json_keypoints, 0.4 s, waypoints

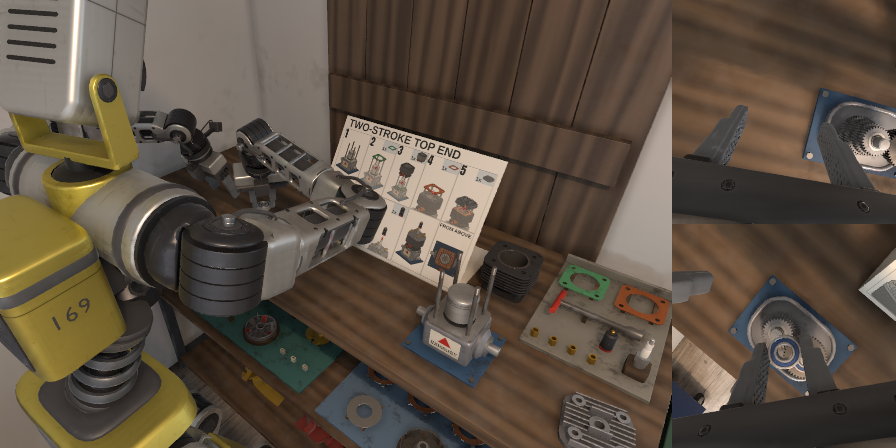R 445 115 125, 24 25 -94, 73 -68 0, 30. L 454 261 114, 39 -5 -92, -6 -100 2, 70. Base. Camera -189 -545 679, 67 48 -57, 57 -82 -1
{"right": {"points": [416.4, 85.2, 237.9, 426.4, 132.4, 125.2, 463.2, 98.0, 125.3]}, "left": {"points": [407.7, 266.1, 224.3, 451.6, 215.6, 115.0, 456.9, 305.5, 112.7]}, "base": [0.0, 0.0, 0.000]}

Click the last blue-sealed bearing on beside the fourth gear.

{"right": {"points": [420.7, 99.5, 220.4, 440.4, 138.3, 108.1, 455.5, 125.2, 108.0]}, "left": {"points": [414.9, 310.6, 225.9, 465.8, 275.3, 113.7, 446.8, 363.3, 113.5]}}
